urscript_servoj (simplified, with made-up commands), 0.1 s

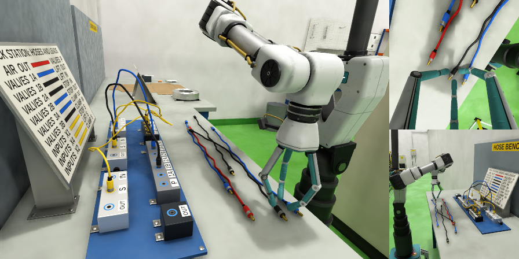R joints 117 -5 -108 97 -70 70 97, 350 193 35, 0 0 -100, -100 5 0, 27, tips 0 -20 200, 17 10 199, -17 10 199. Torso joints 275. Base. Camera 682 523 354, -29 -89 -35, -96 29 6
servoj([2.0473, -0.0865, -1.8808, 1.6843, -1.2154, 1.2144, 1.7003])
rq_move(216)
set_thumb([0.000, -0.020, 0.200])
set_index([0.017, 0.010, 0.199])
set_middle([-0.017, 0.010, 0.199])
set_torso([0.275])
set_base([0.000, 0.000, 0.0000])

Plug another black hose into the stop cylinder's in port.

servoj([2.0291, -0.0997, -1.9033, 1.6817, -1.2328, 1.1898, 1.7437])
rq_move(215)
set_index([0.018, 0.010, 0.199])
set_base([0.000, 0.000, -0.0001])
